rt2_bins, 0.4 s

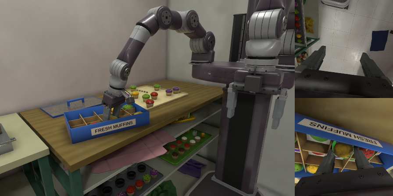R 558 -337 58, 7 -30 -95, 97 24 0, 51. L 466 175 172, 0 0 -100, 0 100 0, 94. Base. Camera 967 282 358, -69 -67 -28, -69 72 -2

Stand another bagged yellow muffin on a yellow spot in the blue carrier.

0 128 128 128 128 128 128 75 128 128 128 128 128 128 0 128 128 128
